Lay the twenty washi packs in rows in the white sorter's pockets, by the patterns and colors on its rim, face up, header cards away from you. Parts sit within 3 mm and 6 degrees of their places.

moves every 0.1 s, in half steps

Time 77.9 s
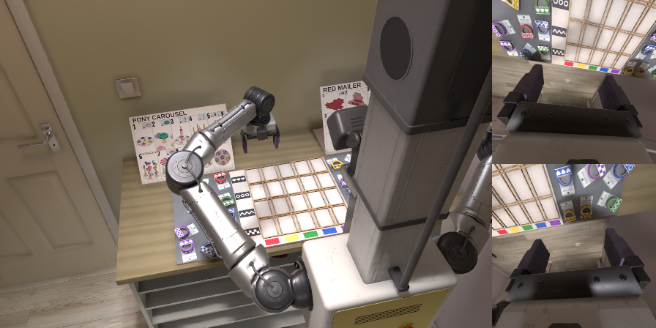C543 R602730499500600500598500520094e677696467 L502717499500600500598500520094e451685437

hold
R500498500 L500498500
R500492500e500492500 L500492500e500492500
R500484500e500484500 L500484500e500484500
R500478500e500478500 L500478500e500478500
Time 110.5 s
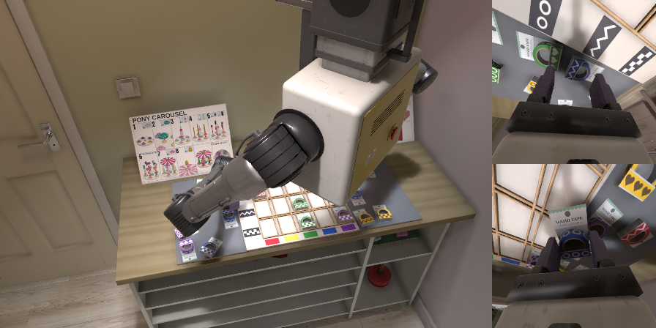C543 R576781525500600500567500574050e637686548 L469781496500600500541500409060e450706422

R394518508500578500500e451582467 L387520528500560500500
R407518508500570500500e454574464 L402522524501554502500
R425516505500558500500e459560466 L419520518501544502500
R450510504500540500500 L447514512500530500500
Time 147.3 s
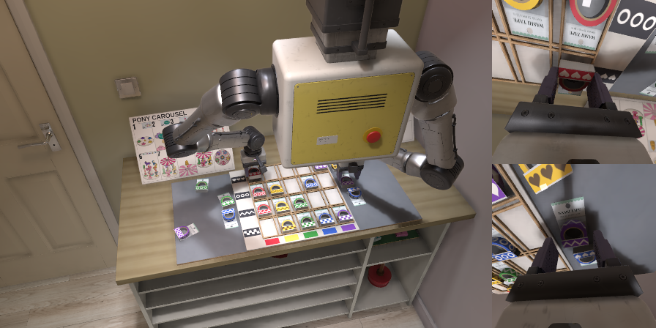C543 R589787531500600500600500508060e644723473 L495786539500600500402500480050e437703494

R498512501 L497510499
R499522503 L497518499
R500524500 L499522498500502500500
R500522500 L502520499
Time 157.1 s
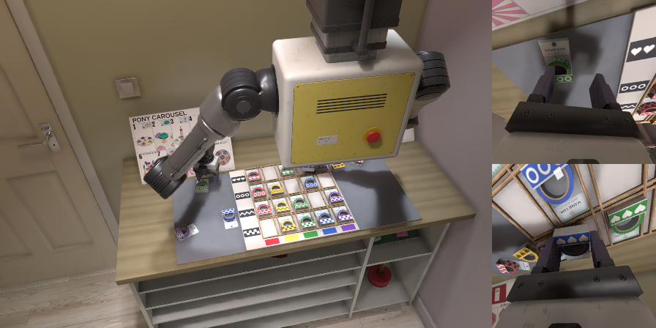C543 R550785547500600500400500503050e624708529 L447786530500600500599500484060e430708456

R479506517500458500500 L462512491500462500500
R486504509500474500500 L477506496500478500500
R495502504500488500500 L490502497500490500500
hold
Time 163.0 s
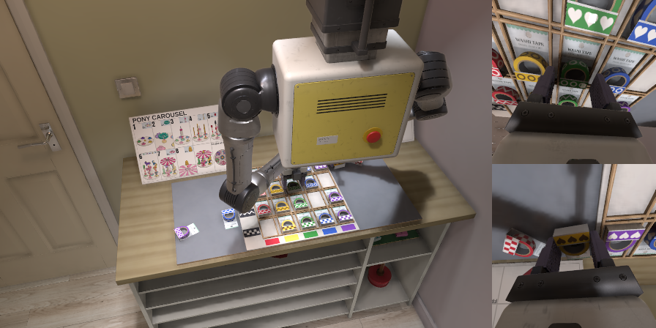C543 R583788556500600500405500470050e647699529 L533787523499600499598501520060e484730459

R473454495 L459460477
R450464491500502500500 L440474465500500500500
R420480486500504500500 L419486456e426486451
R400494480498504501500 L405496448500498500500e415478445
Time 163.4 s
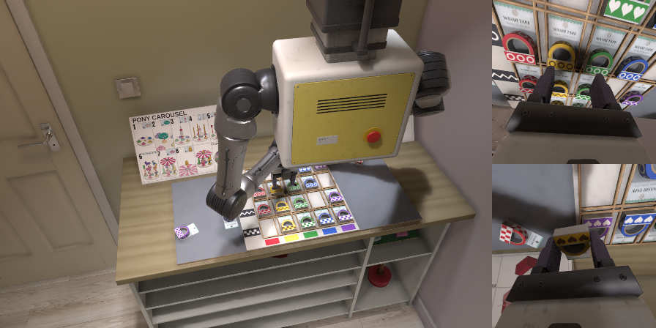C543 R572780554500600500404500471050e643698532 L521780516500600499598501520060e472729451

R384500478498504501500 L398500445
R378500478500506500500 L400502444500498500500
R378500478502506499500 L401502448
R376504477500506500500 L400504446500498500500
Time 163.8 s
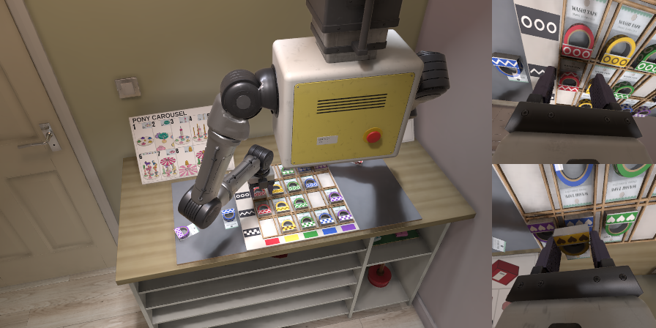C543 R546780549500600500403500475050e621705534 L499780505500600499598500521060e454721438

R377510476500506500500 L400512446
R382514476500506500500 L403520447500498500500
R396518480500504500500 L416524453
R414520483500504500500 L430526462500498500500
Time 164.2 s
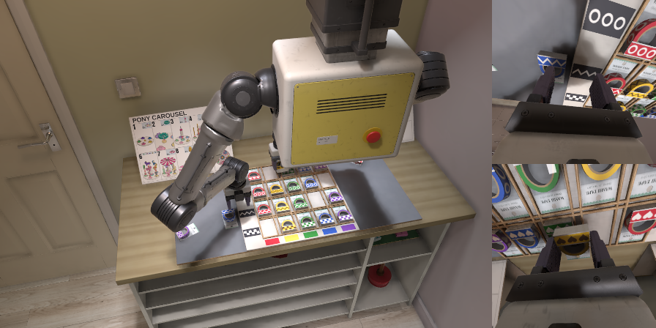C543 R521783544500600500402500479050e596708530 L478784493500600500597500523060e440710427

R445516491 L454520475
R466508496 L473512485
R487504499 L489506493
L497502499
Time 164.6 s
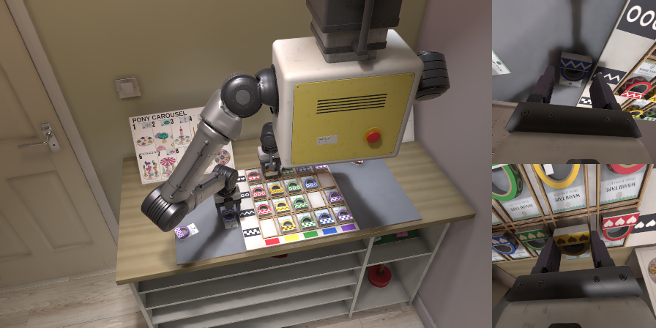C543 R512786543500600500402500480050e585708527 L471787489500600500597500523060e436706425

R500500500
hold
R500502500 L500502500
R502510499 L500510500
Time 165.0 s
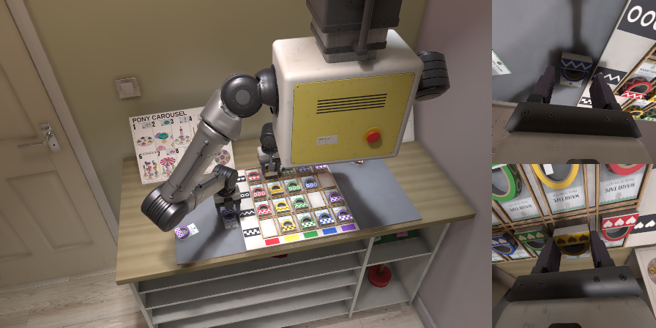C543 R512786543500600500402500480050e585708527 L471787489500600500597500523060e436706425

R502518499503502501500 L502520499502500499500
R499520498 L502524499
R500520500 L502524499
R500514500 L500518500
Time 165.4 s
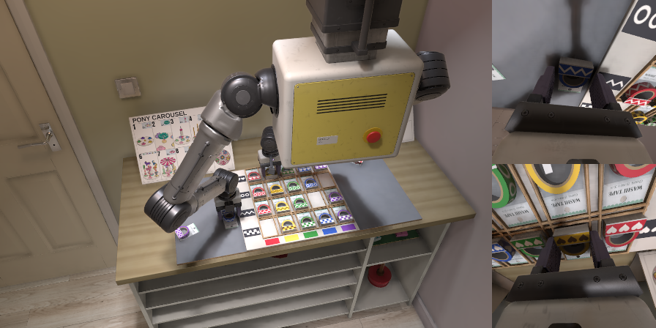C543 R512790543500600501402500481050e584709525 L471792489500600500597500523060e438707425

R500510500500500500510 L500512500500500500489
hold
hold
hold
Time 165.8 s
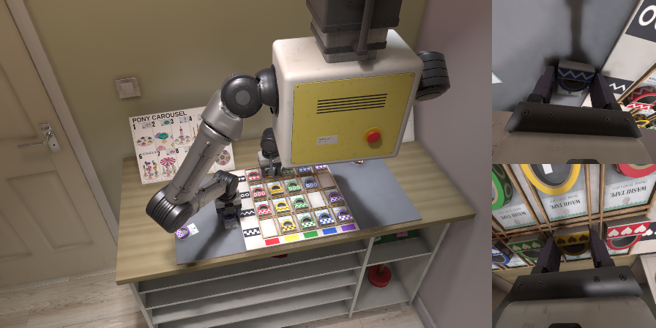C543 R512791543500600501402500481053e583709525 L471794489500600500597500523057e438708425

hold
hold
R500498500 L500498500
R500488500 L500488500
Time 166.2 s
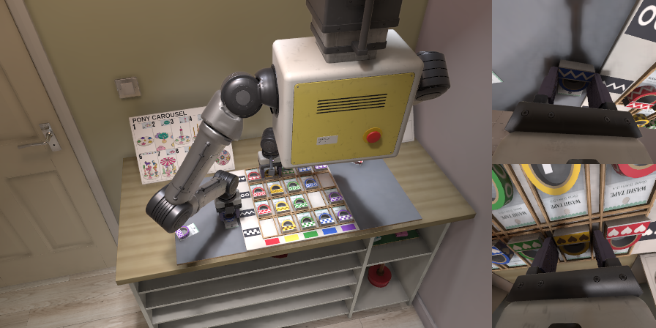C543 R512791543500600501402500481060e583709525 L471793489500600500597500523050e438708425

R503476501 L500474500
R508462503500506500500 L503458501500502500500
R517454506500514500500 L507450502500506500500
R536462510500524500500 L519454504500520500500
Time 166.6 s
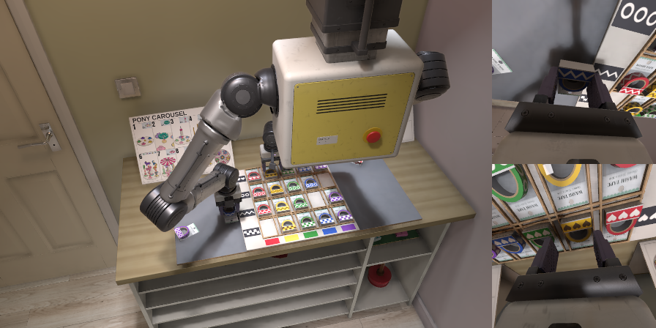C543 R515782544499600501401500488060e589708528 L472784489500600500598500519050e435705424

R554474512500536500500 L534464506500536500500
R572488515500548500500 L553480510500556500500
R584498519499556498500 L569494512497572499500
R589502520497560499500 L578500515497582499500
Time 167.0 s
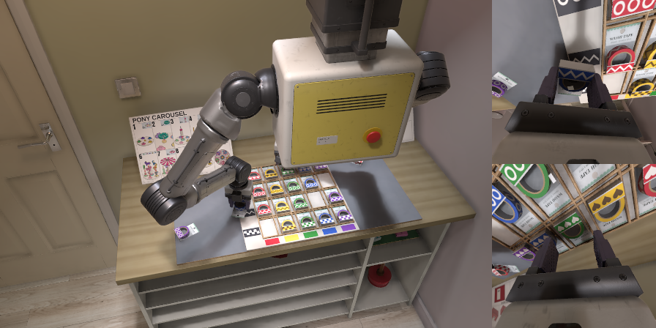C543 R531780547500600501403500526060e605710528 L485780492500600500596500474050e434707431

R589502520500562500500 L583502516500588500500
R589502520500562500500 L583502516500590500500
R589500520500560500500 L585500515500588500500
R588500522500560500500 L583498516500588500500
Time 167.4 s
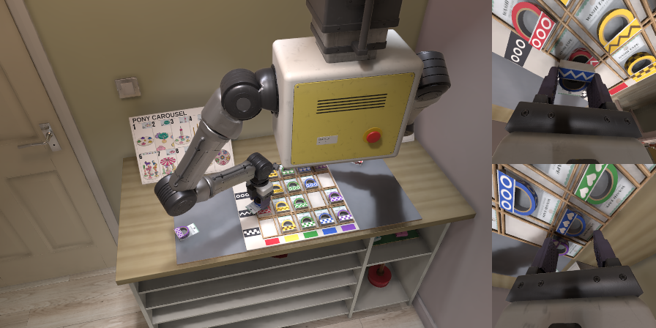C543 R551780552500600501426500567060e622712524 L503780495500600500558500419050e439714445

R589500520500562500500 L585500515499590498500
R589502520500560500500 L583500516499590498500
R587502520500560500500 L585500515500590500500
R587504520500562500500 L585502515500590500500
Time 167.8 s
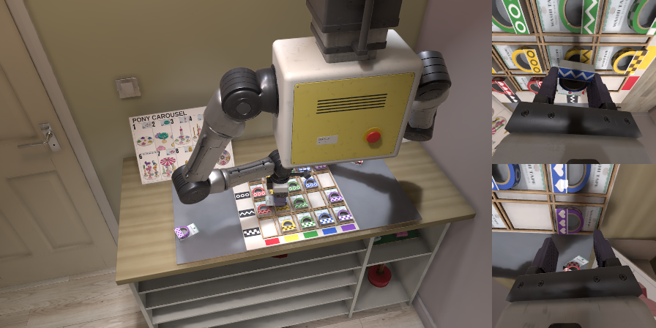C543 R570780556500600500464500593060e637712518 L522780498500600500493500400050e447720461

R589506520500562500500 L585504515500590500500
R589510520500560500500 L583508516500590500500
R587514520500560500500 L583512516497588499500
R587520520500560500500 L583514516497588499500
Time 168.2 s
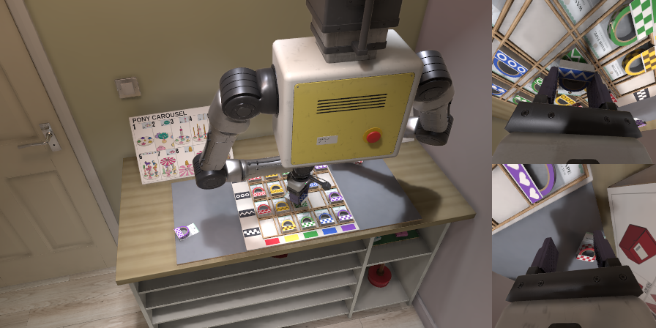C543 R590783560500600500510500599060e648711511 L540783501500600499432499427050e460723479

R585520521500558500500e535490480 L580514514500586500500
R575518518500552500500 L571514512500576500500
R561514515500542500500 L559510510499562498500
R541512508500528500500 L539508507500544500500
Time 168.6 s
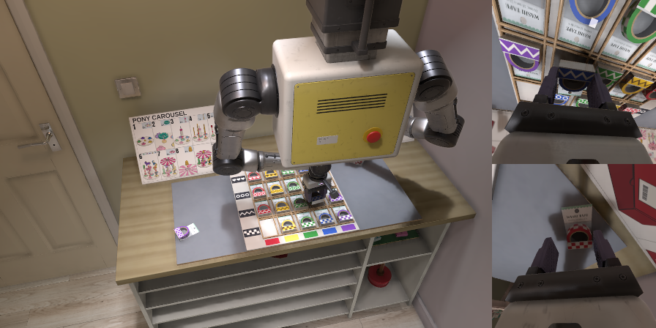C543 R605787564500600500545500589060e654710507 L554786504499600500404499472050e474722493

R525508503500516500500 L523504504500526500500
R510502503500508500500 L510502503499512498500
hold
hold
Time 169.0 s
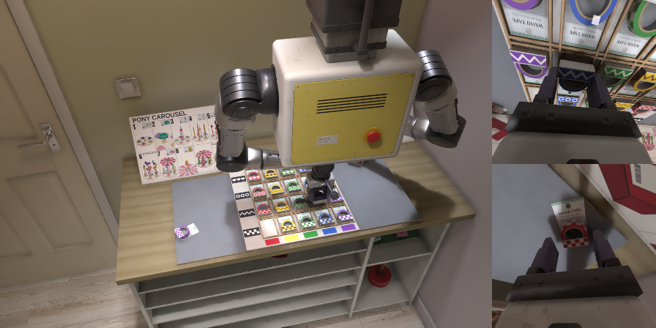C543 R607787564500600500550500587060e655710506 L556786504500600500402500481050e477721495

hold
R500512500 L499508498
R498524501502498499500 L497518499502498499500
R497526499 L497522499
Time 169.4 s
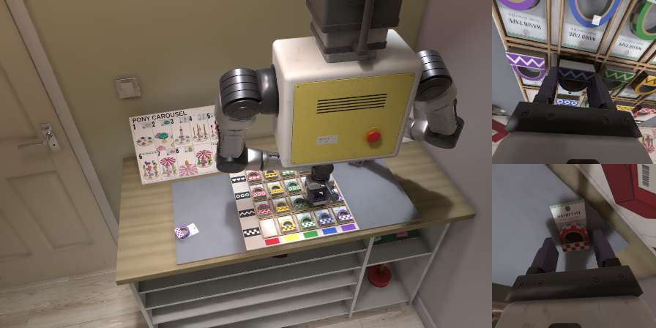C543 R607790564500600500549500587060e654710506 L556789504500600500402500480050e477721495

R497524499 L498520501
R500518500 L501514502
R502512499500500500489 L500508500500500500510
R500506500 L500504500
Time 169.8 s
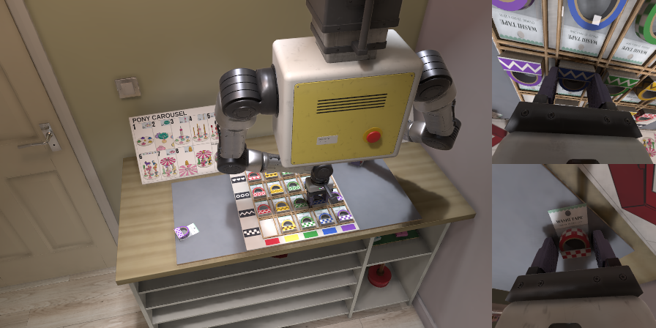C543 R607794564500600500549500587060e652712506 L556791504500600500402500480050e478722494

hold
L500500500
hold
hold
hold
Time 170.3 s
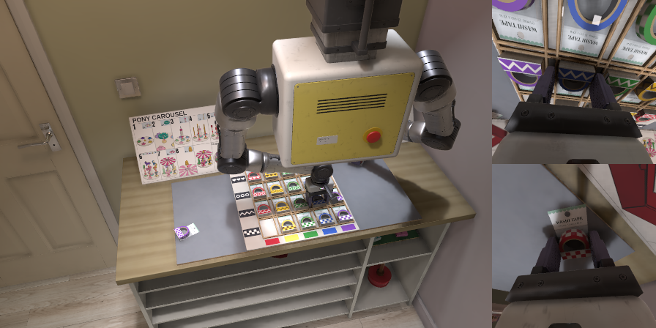C543 R607794564500600500549499587050e651712506 L556791504500600500402500480060e478722494

Re504494509
Re509486518
Re510484520
R500494500 L500494500
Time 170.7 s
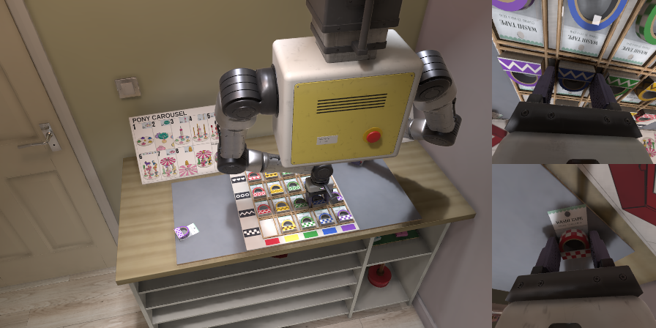C543 R607794564500600500549499587050e653709509 L556791504500600501402500480060e478722494

R500482500 L500482500
R499468498 L496470500500498500500
R497454497 L484458497500494500500
R489450489500504500500 L467456491500486500500
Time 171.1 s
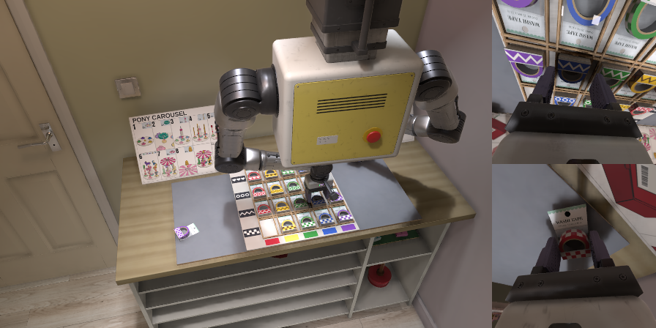C543 R607787564500600501549499587050e656707509 L555785504500600501403500478060e475721494

R471456475500508500500 L442466483500474500500
R450468453500512500500 L416480476500464500500
R429486433500516500500 L395494471501456502500
R416498419498520501500 L383500468499450503500
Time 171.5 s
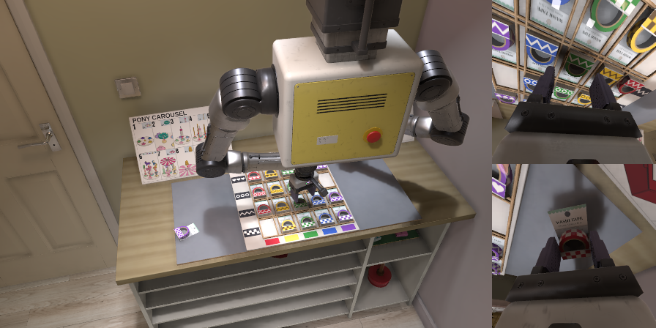C543 R597780555501600501557499582050e657709505 L538780500500600501411500454060e458719486

R408502411498524501500 L380502466498448501500
R404500410500524500500 L381500468500448500500
R401500407500524500500 L381500468500448500500
R402502407500524500500 L381500468500450500500
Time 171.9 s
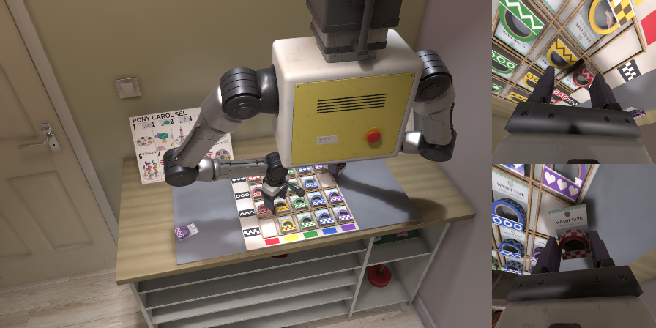C543 R576780535500600500571499571050e646718496 L511780492500600500436500423060e436711471

R403500408500524500500 L381502468500450500500
R405500408500524500500 L382502470500448500500
R402500407498524501500 L382500470500448500500
R402502407498524501500 L381500468500450500500
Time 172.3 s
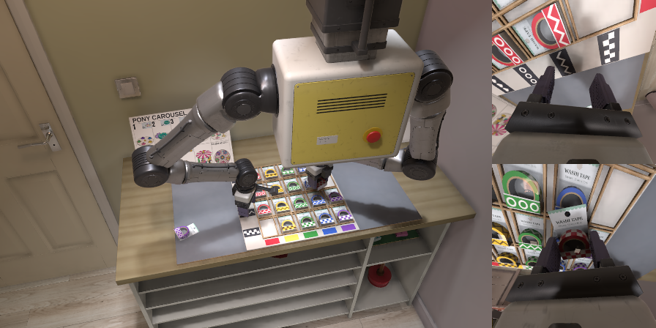C543 R554780515500600500583500556050e630727485 L485780486500600500471500404060e418696457

R403504408500524500500 L381504468501450502500
R405506408500524500500 L381508468501448502500
R405510408500524500500e414510443 L384512469500448500500
R403512408500524500500e413504445 L382516470500450500500
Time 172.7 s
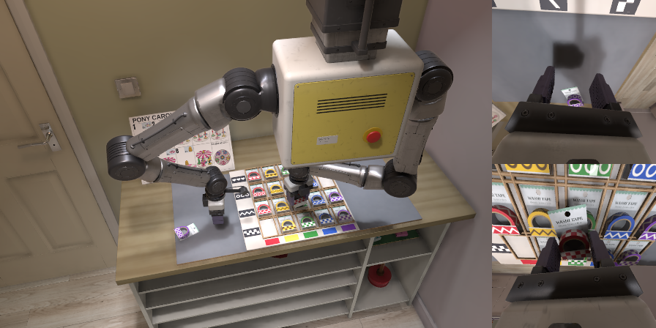C543 R533782494501600500592500540050e611731471 L459782479500600500510500401060e408679449

R404514410500524500500 L384520469500450500500
R412514414500522500500 L390520469500452500500
R425512426500518500500 L406516474500460500500
R443510445500514500500e448490481 L429512482500470500500
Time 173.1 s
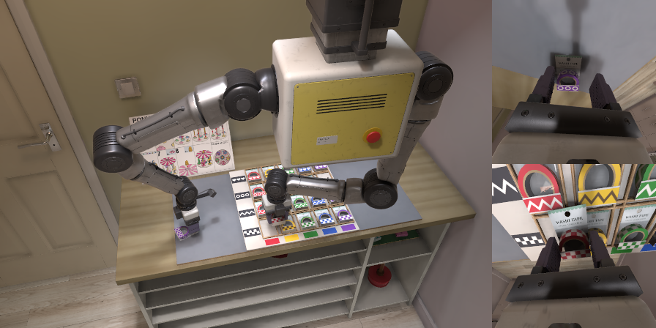C543 R513785476501600500597499524050e593729459 L435786473500600500544500410060e404669446

R463506465500510500500e468492495 L455508489500480500500
R482504481 L474504495500488500500
hold
R499500498
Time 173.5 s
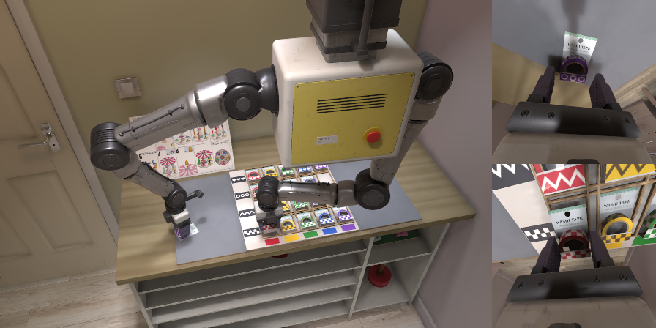C543 R508786471501600500598499520050e587728458 L428787471500600500554500416060e403667446

R501500502
hold
R500504500 L500506500
R503514501499500503500 L504518500
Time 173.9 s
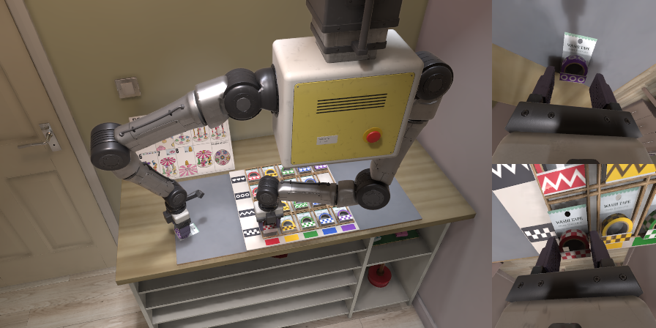C543 R508786471501600500598499520050e587728459 L428787471500600500553500415060e403668446

R503522501 L504526500500502500500
R503524501 L503526501
R498520501 L500522500
R500514500 L500516500
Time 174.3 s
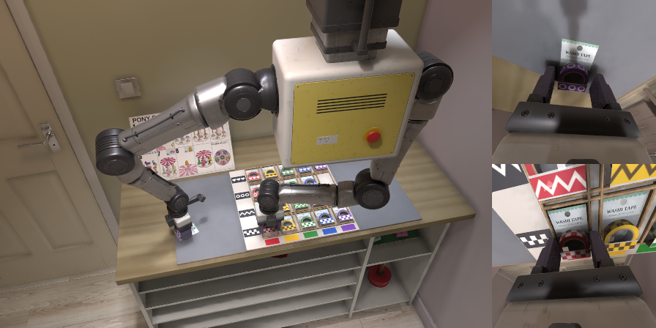C543 R508791471500600499598500520050e587728459 L429793471500600500553500415060e405672446

R500508500500500500510 L500510500500500500490
hold
hold
hold
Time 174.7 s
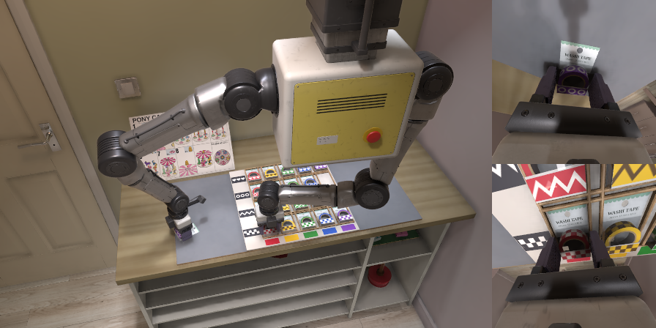C543 R508792471500600499598500520053e587728459 L429794471500600500553500415051e406674446

hold
hold
R500494500 L500494500
R500480500 L500482500
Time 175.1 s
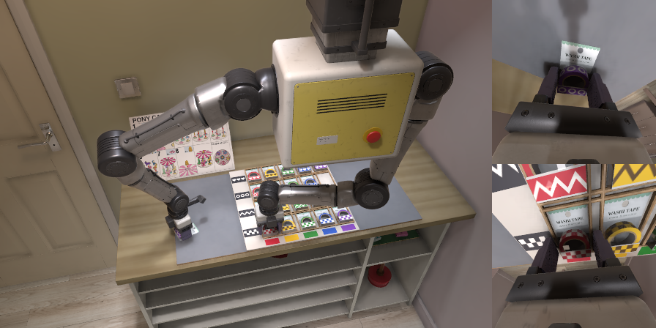C543 R508791471500600499598500520060e587728459 L429794471500600500553500415050e405673446

R503464503 L500468500
R512446508500502500500 L505454502500498500500
R527438520 L516450509500496500500
R545434534502504499500e545510511 L536456516500492500500
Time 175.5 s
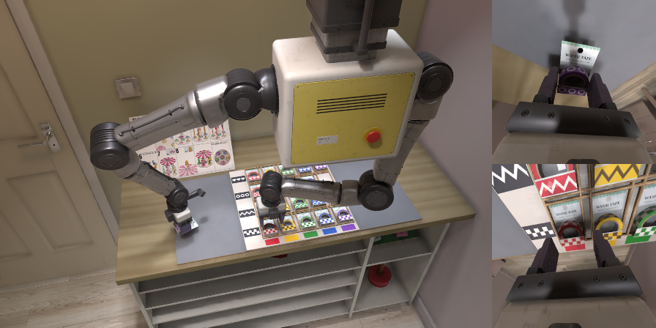C543 R511781473499600499598501519060e591728458 L430784472500600500554500416050e403666446

R562442549502506499500 L563470525500486500500
R577458561500506500500 L589486537500478500500
R585476566500506500500 L608496547502472499500
R591492570499508498500 L620500551502470499500
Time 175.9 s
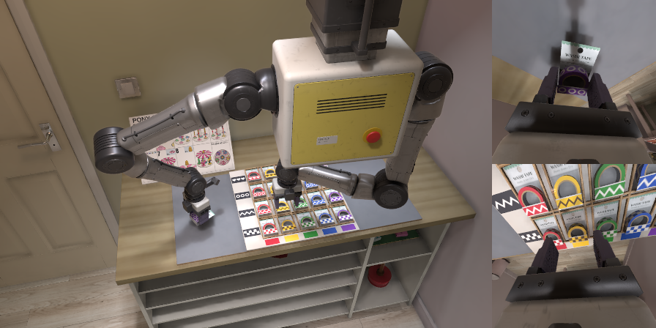C543 R526771485499600500599501515060e605730462 L448780479500600500566500425050e405673446

R589500571499508498500e573500530 L625502553500470500500e546594515
R589500571502508499500e574496532 L626502555500470500500e555598522
R589500571502508499500e573492528 L626500555500470500500
R588502567500508500500 L625500553500470500500
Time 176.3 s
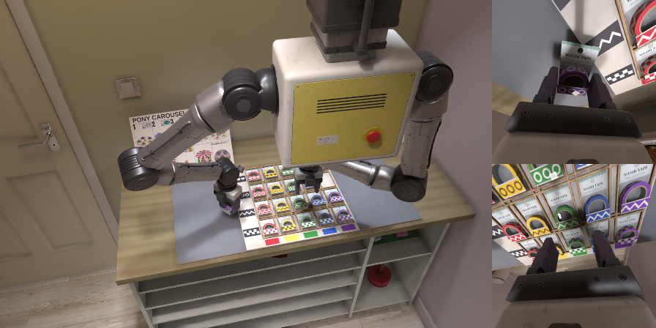C543 R546771500500600500600500508060e621730468 L476780491500600500582500442050e417694450

R586500568500506500500 L623500554500468500500
R589500571500506500500 L623500554500468500500
R588500569500508500500 L625500553500470500500
R588500569500508500500 L625502553500470500500
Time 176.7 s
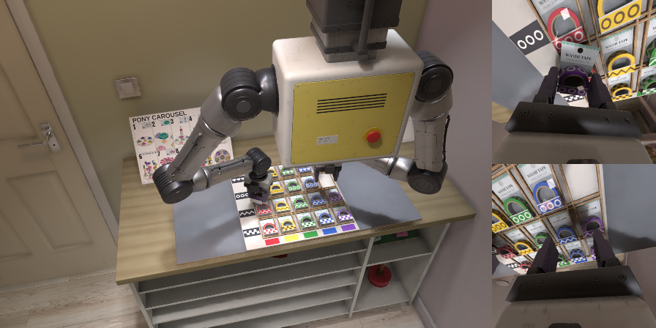C543 R566771515499600500600501503060e636726473 L503780502500600500593500463050e439715456

R586500568500508500500 L623504554500470500500
R586500568500508500500 L623506554500470500500
R588500569501508497500e556474530 L625508553502470499500e622542546
R588500569501506497500 L625510553502470499500
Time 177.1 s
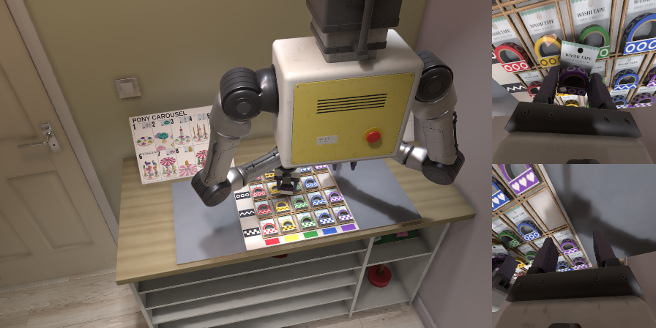C543 R585771530500600500600500497060e648721478 L531782514500600500599500486050e466727465

R586500570500506500500 L622512552500470500500
R586500568500508500500 L622514552500470500500
R582500563500508500500 L615512548500472500500
R570500555500506500500 L597510542502476499500
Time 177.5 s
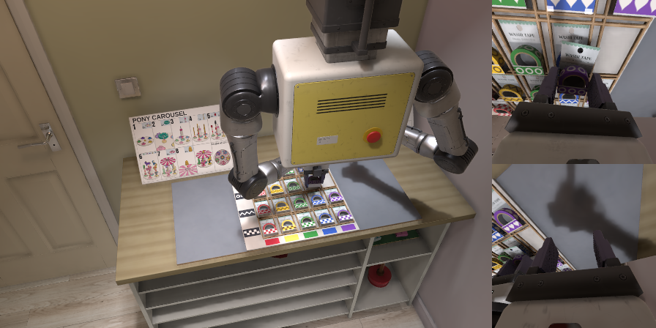C543 R604771545500600500600500492060e657716484 L557785525499600499600501509050e494729474

R552500542500504500500 L574508532502480499500
R533500526 L548506520500488500500
R518502513502502499500 L525504510500494500500
R507502506 L508502503
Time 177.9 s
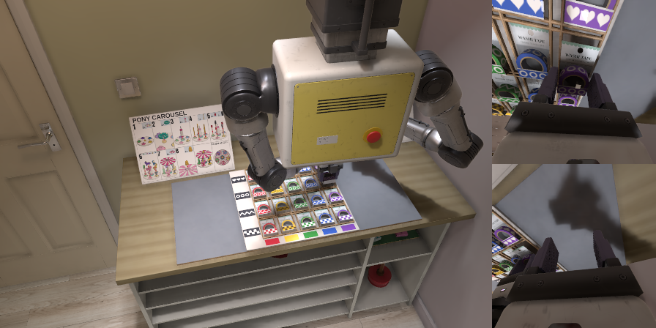C543 R612771552500600500599500490060e660713486 L569786530499600499598501519050e507727479

hold
hold
hold
hold
L498510501
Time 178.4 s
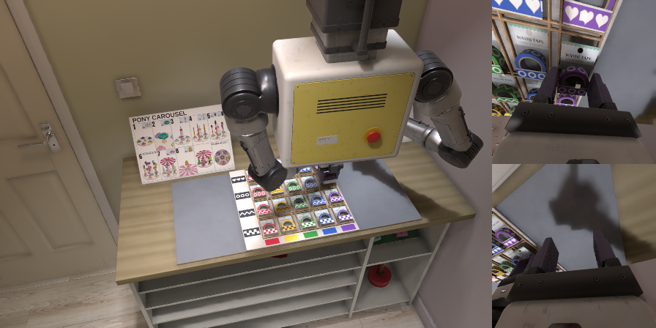C543 R612771552500600500599500489060e660713486 L569786530499600500598501519050e507727479

L499518503
L499522503499500498500
L500520500
L500516500
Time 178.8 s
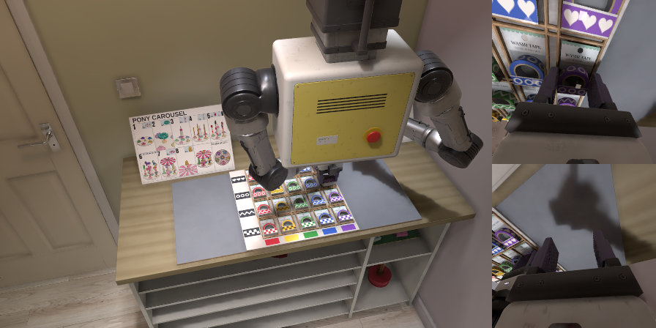C543 R612771552500600500599500489060e660713486 L569790531500600499598500519050e508726479

L500510500502500499510
Le496500506
hold
hold
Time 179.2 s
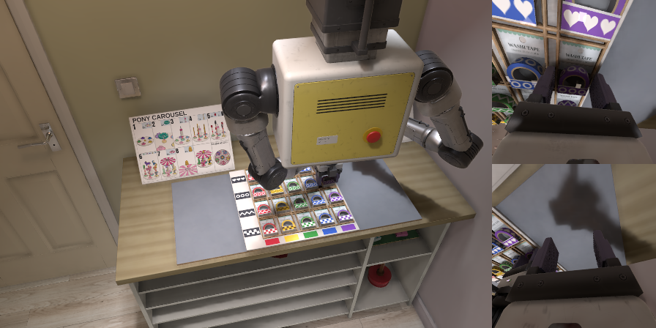C543 R612771552500600500599500489060e660713486 L569792531500600500598500519060e508726480

hold
L499488498
L499470498
L489450493
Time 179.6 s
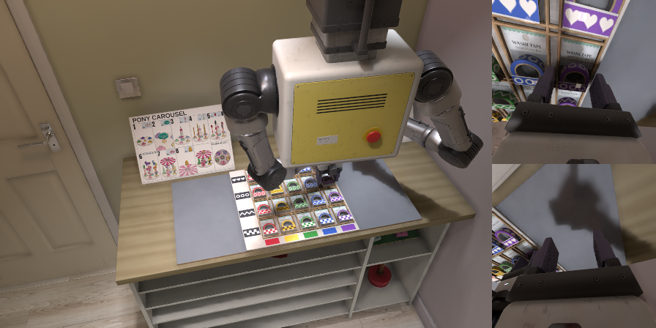C543 R612771552500600500599500489060e660713486 L569789531501600500598499519060e507727479

L477436485
L453428473
L433426459
L408436445e412512450
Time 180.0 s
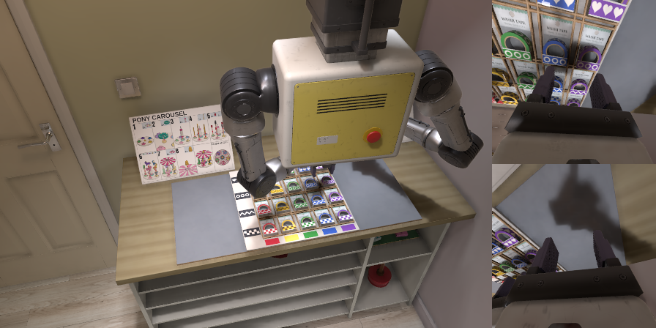C543 R612771552500600500599500489060e660713486 L560773525501600500598499519060e496729473

L397452437e401506441
L403474441e408500443
L421490451
L444498466
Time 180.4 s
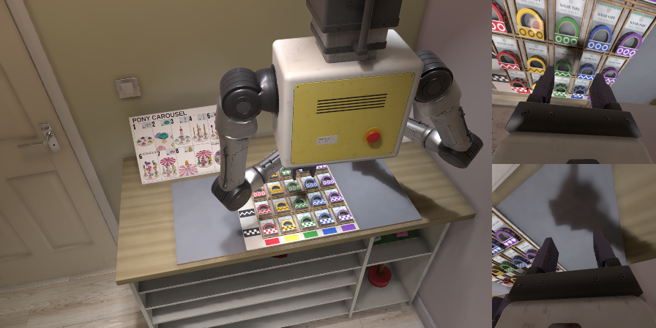C543 R612771552500600500599500489060e660713486 L540766513501600500598499519060e477730461

L466500479
L486500490
hold
hold
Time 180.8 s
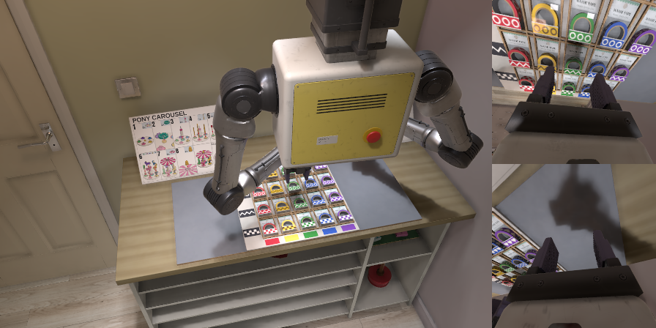C543 R612771552500600500599500489060e660713486 L535766510501600500598499519060e472729458

hold
hold
hold
hold
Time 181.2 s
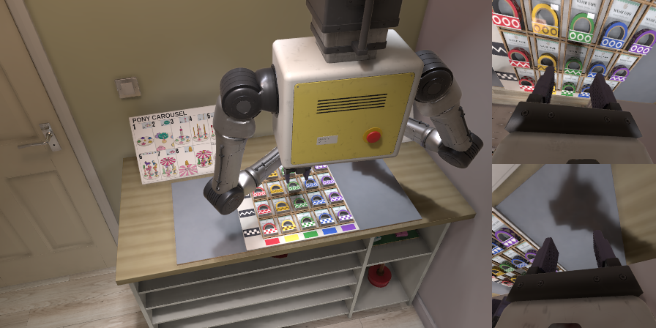C543 R612771552500600500599500489060e660713486 L535766510501600500598499519060e472729458

hold
hold
hold
hold
